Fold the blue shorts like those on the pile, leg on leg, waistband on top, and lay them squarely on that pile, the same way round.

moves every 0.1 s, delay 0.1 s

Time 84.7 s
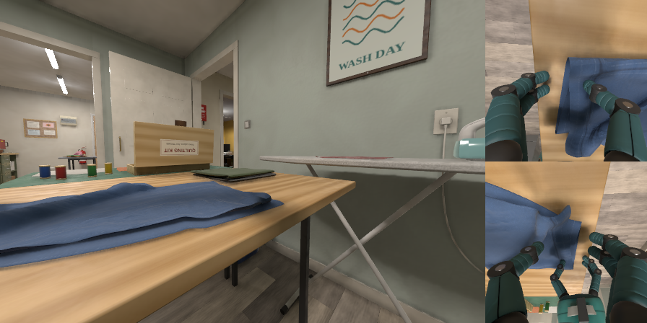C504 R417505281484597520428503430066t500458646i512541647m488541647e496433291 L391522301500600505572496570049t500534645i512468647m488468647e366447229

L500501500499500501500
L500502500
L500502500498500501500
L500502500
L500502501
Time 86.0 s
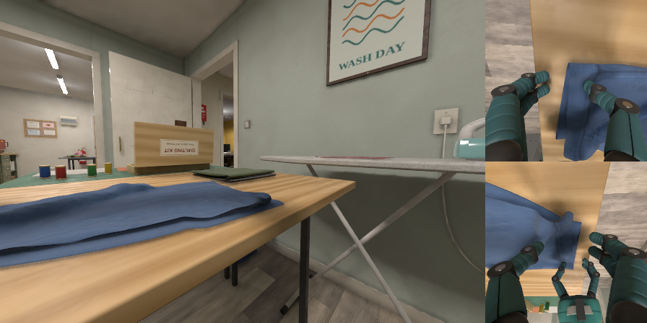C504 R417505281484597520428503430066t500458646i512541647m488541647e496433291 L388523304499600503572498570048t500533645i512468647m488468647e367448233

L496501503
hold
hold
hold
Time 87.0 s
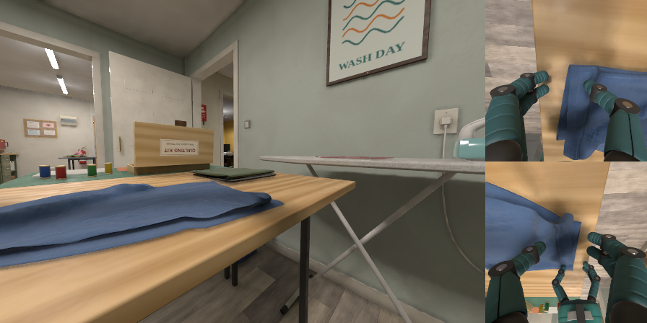C504 R416507281484597520428502430060t500461646i512538647m488538647e495435291 L387521306499600503572499570052t500535646i512466647m488466647e368447233

R495510504500500499500t500498500 L503499501
R495511504499500499500 L503500500
R495511504 L504500501500500499500e502496502
R495511504 L505501502
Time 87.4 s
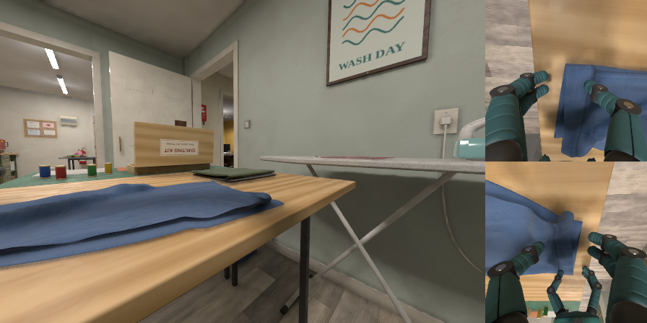C504 R413511283485597519428503430064t500459646i512540647m488540647e493439291 L388521306499600503572498570052t500535645i512466647m488466647e368446234

R496512503500500499500 L505501502500500499500
R497512502499500499500 L503503501500500498500
R498512502 L502504501
R499513501 L501504500500500499500
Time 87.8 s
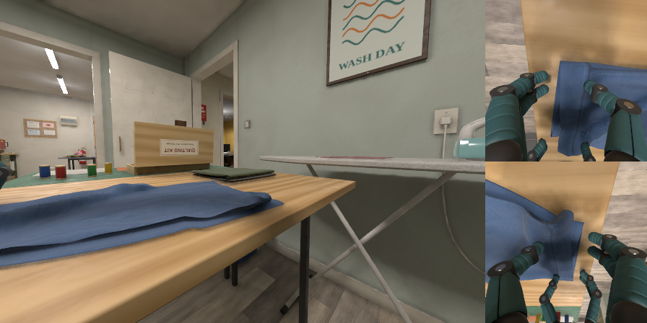C504 R412516285486597518428503430064t500459646i512540647m488540647e491443291 L390522307501600503572497570052t500535645i512466647m488466647e368446235

R499512500499500499500 L501504500500500499500
R499511500 L500505500
R500509500 L499505500500500499500
R501506500 L499504500500500499500
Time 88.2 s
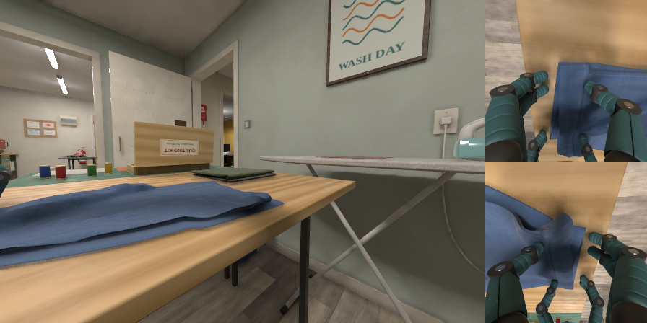C504 R411521285487598517428503430064t500459646i512540647m488540647e490446291 L390524307502600503572496570052t500535645i512466647m488466647e368447235

R501504500 L500503500500500499500
R500504500500500499500
hold
Lt500501501
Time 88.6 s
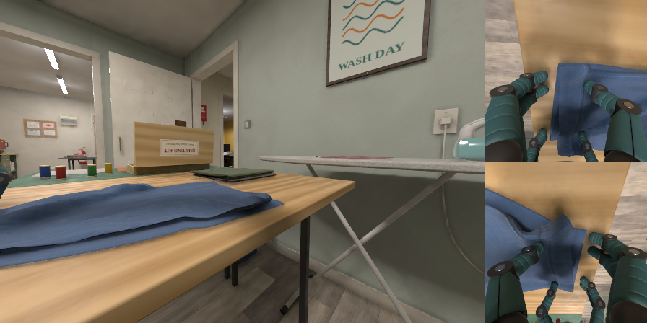C504 R411522285487598517428502431065t500459646i512540646m488540647e489446291 L390524307504600504572495570052t500535645i512466647m488466646e368447235

R501504500
Ri500500501 Lt500500501
R502504501500500500500t500505499i500497500m500497499 L500504500t500496500i500503500m500503500
R503504502499499501500t500511499i500492500m500492499 L501504501499500501500t500492498i500506499m500506499
Rt500519496i500485498m500485498 Lt500486497i500511498m500511498
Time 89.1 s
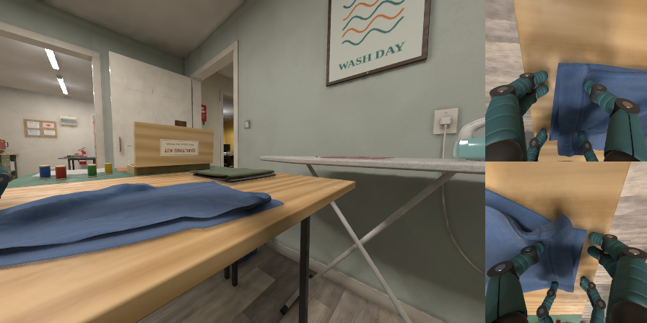C504 R412522285486598516428501430060t500462645i512540646m488538646e491446293 L390524307503600503572495570049t500533645i512468646m488467646e368447236

R502503502t500521496i500481498m500484498 L501504501t500485496i500512498m500512498
R502503502t500518496i500483498m500485498 L500503500t500484496i500513498m500513498
R502502502t500508499i500490499m500492499 L500503500t500504502i500498501m500499501
R502502502t500501501i500495500m500497500 L500502501t500503502i500499501m500499501
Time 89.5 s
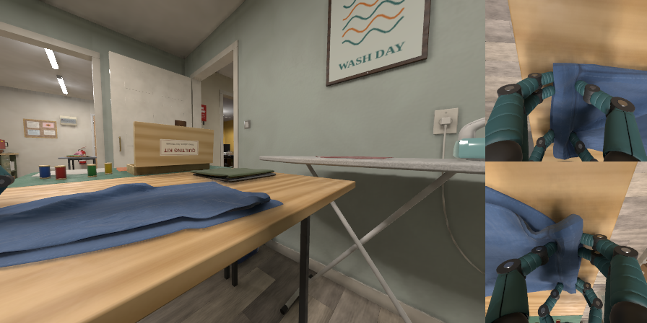C504 R413523286486598515429500430025t500481642i512523644m488522644e491446293 L391524308503600503572496569023t500519642i512480645m488479645e368447237

R502502502t500499502i500498501m500499501 L500502501t500502502i500499501m500499501
R502502503t500497502i500501501m500501501 L501503501500500500500t500501502i500501501m500501501
R503502503t500494503i500503502m500503502 L502503502t500505502i500498501m500498501
R503502503501501499500t500492502i500504501m500504501 L501503502500500499500t500501501i500502500m500502500
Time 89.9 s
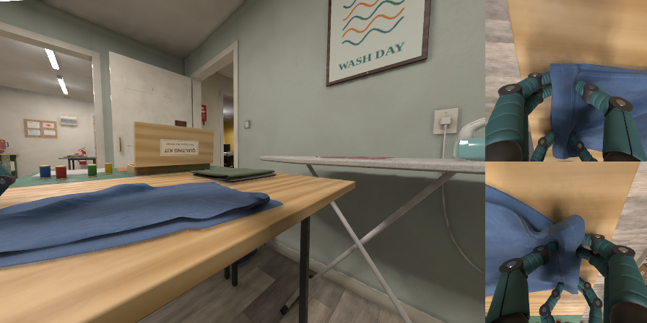C504 R413522286485598515429500430028t500479644i512524645m488523645e492446294 L391524308503600504572495569026t500520643i512477646m488477646e369447237

R502503503t500495502i500502501m500502501 L501503501t500496500i500506499m500506499
R502503503t500496501 L501503501t500491498i500509498m500510498
R503503503t500500501i500498501m500497500 L502503502t500488496i500511497m500511497
R503503504t500505499i500496500m500495499 L501503501500499500500t500487496i500511497m500511497
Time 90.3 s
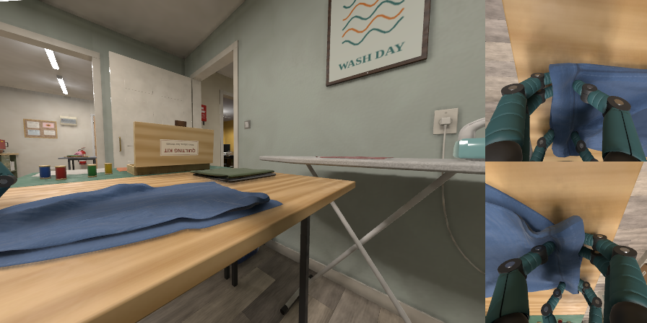C504 R414522287486598516428501431033t500476645i512527646m488525646e492445294 L392524309504600504572494570011t500513642i512485644m488485644e369447237

R503504504501500498500t500514496i500489498m500489497 L500503501t500491497
Rt500523491i500481494m500482494 L501502501500500499500t500496499i500504499m500504499
R502504502t500524489i500478493m500480493 Lt500498500i500502500m500503500
R502502502t500518492i500482495m500484495 L501502502501500499500t500499501m500502500
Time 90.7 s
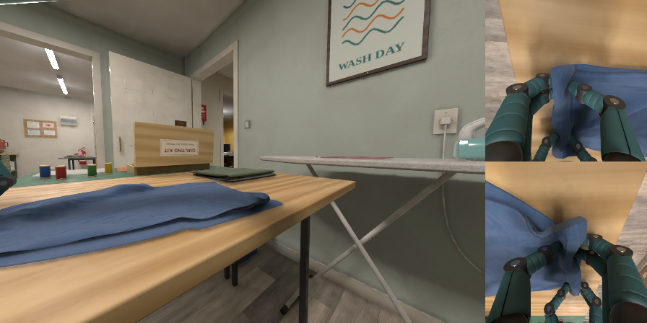C504 R415523288487598517428502431001t500494639i512513643m488511642e492445294 L393524309505600504571493570005t500509641i512488644m488487644e369447237

R502500502t500509497m500491498 Lt500497500i500504500m500504500
R502500502501500499500t500503500i500494499m500496500 L501502501501500499500t500493498i500507498m500507498
R502501502t500499503i500498501m500499502 L501502502501500499500t500490496i500510497m500510497
R502501502t500497503i500499501m500500502 Lt500489495i500510496m500511496
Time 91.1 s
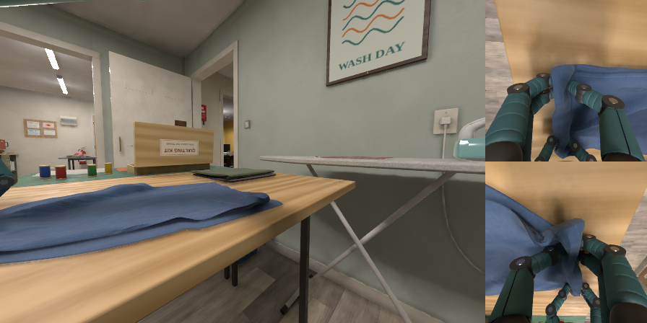C504 R416523289488598517428504431000t500495640i512511644m488509643e493445295 L393524310507600506571491570003t500508642i512489645m488488644e368448237

R502501502501500499500t500501501i500497500m500498500 L501502501501500499500t500487494i500512495m500512495
Rt500505498i500493498m500494498 Lt500486493i500513495m500513495
Rt500509497i500490497m500491497 Lt500483491i500515493m500515494
R501502501t500512494i500487495m500488495 Lt500481490i500517493m500517493
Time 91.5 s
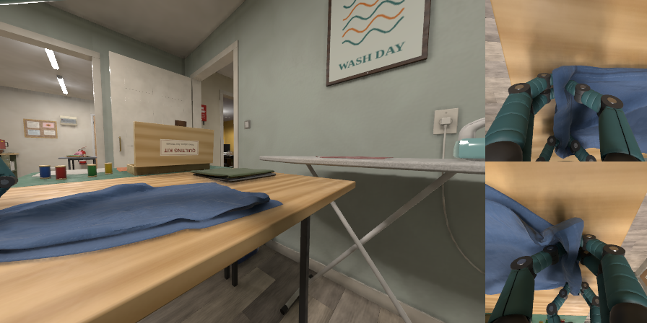C504 R416523289489598518428505431000t500495642i512510644m488508644e493445295 L394524310508599507571490569000t500507642i512490644m488489644e368448237

Rt500516491i500484493m500485493 Lt500481489i500517492
Rt500518489i500482492m500483492 Lt500481489m500518492
Rt500519489 Li500517492
hold
Rm500483492
Ri500482492
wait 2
R501500501 L500500501
R501497502501501499500 L500498502
R502493502t500519488 L501494503501500500500t500481489i500517492
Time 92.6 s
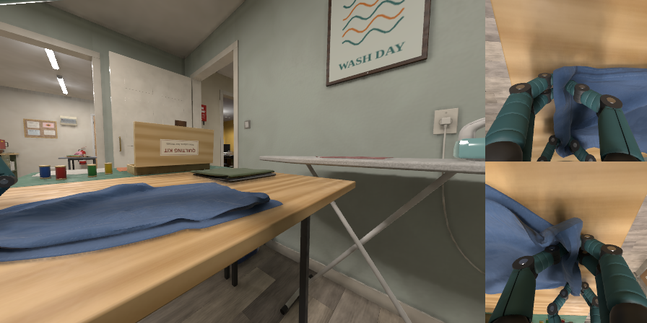C504 R416522289489598519428505431000t500496642i512509645m488507644e493444294 L394524310508599507571490570000t500507642i512491644m488490644e368448237

R502490502501500500500t500517490i500484493m500485493 L502490503
R502487502t500512494i500488495m500489495 L504486503
R503484503501500500500t500506498i500493498m500494498 L505484504501500501500
R505482505502500500500i500494498 L506482506
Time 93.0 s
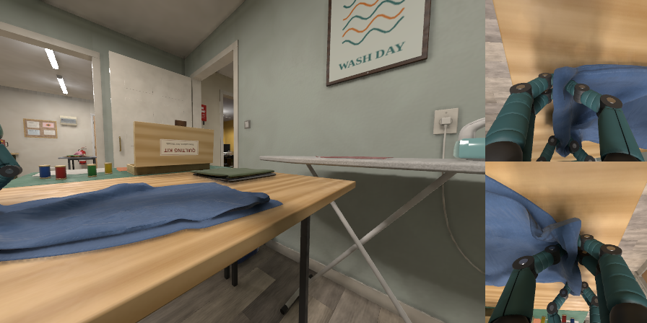C504 R417516290489597520428506431000t500496642i512509645m488507645e494441294 L395518312507599509571489569000t500507642i512491644m488491644e369446237

R508480507502500501500 L508480508501500500500
R511479510502501501500i500492497m500493497 L511479510502500500500
R513479512502501500500t500507497 L513478513e508489510
R514479514502500500500 L514479514501500501500
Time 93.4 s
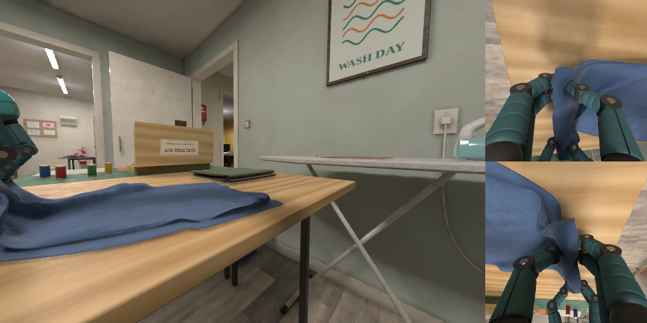C504 R423506295488596524427508432000t500496643i512509645m488508645e500434296 L400508317506599511571488569000t500507642i512491644m488491644e371443240

R515479515502500500500 L516479515502500501500
R515479515502501500500m500492497 L516479515502500500500
R515480514502501500500 L515480514502500500500
R515480514502500500500 L515480514
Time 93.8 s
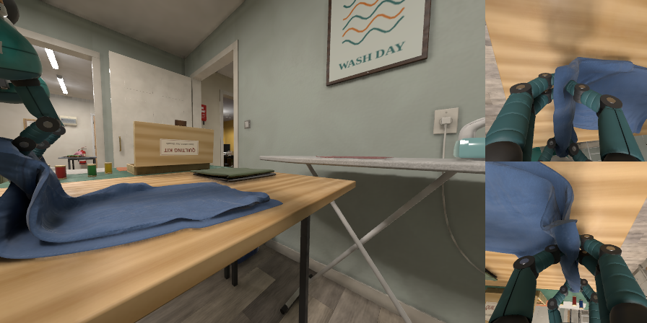C504 R428498301488596527427510433000t500496643i512509646m488507645e508428299 L406500323506599513571487569000t500507642i512491644m488491644e375439245

R515480514502500500500 L515479514501500500500
R514479514502501500500 L515479515502500501500
R514479514502501500500 L515479515
R514480514502500500500 L514479514502500500500
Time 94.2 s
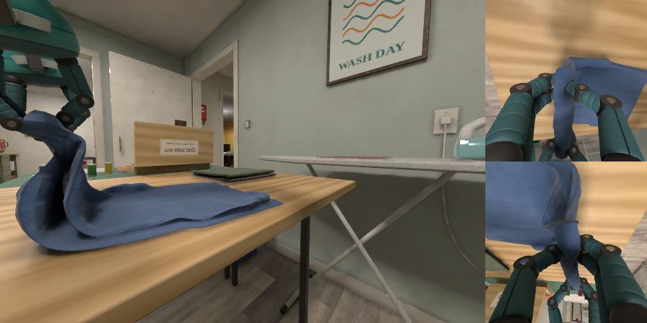C504 R435489307488595530426512434000t500496643i512509646m488507645e515423301 L413490329505599515572486568000t500507642i512491644m488491644e381435252

R515481514503500500500e518496509 L515480514502500500500e514489511
R515482515 L516481515502500501500
R516482516502501501500 L516481516502500501500t500480489
R516483516502501501500e520499509 L516482516502500500500
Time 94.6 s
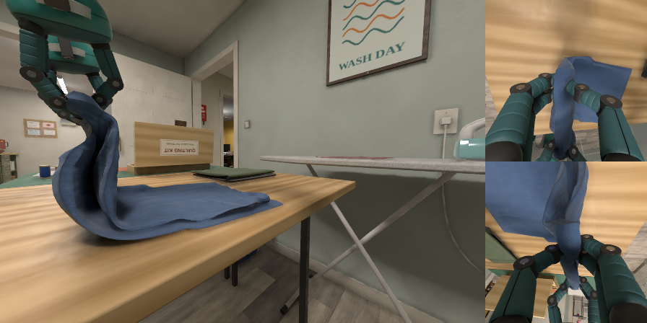C504 R442481314487594533426513434000t500496643i512509646m488507645e523421304 L420482336504598518572485568000t500507642i512491644m488491644e387431257

R516483515503500500500e516504511 L516482515502500500500i500517492
R515485515e516500507 L515484515m500518492
R514486514502500500500e515496503 L514486514502500501500t500480488
R512488512502501501500e514496502 L513488512
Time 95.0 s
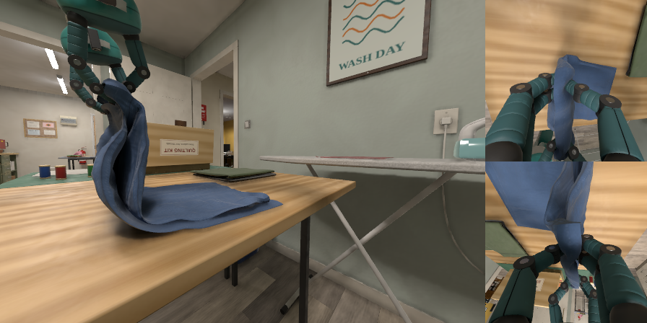C504 R448474320487592536426515435000t500496643i512509646m488507645e530421308 L426475343503598520572484567000t500506642i512491645m488490645e394429263

R511490510e511501505 L511489510i500518492
R509491508501500500500e509504506 L509491508501500500500
R507494507e506505505 L507494507i500518491
R505495505501500500500e504503503 L504496505501500500500t500479488
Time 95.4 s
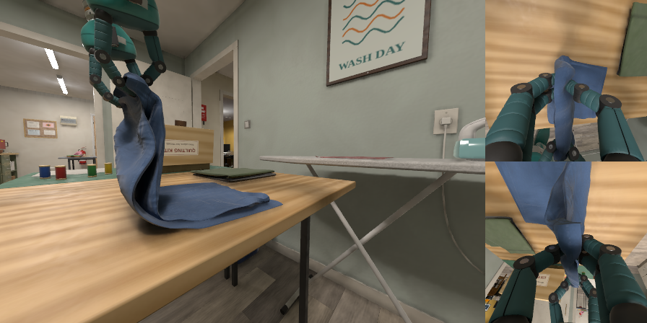C504 R452470324486592538425516435000t500496643i512509646m488507645e535422310 L431471346503598521572483567000t500507642i512491645m488491645e399427266

R503496504 L503496504
L502497502i500518491
Lm500519491
hold
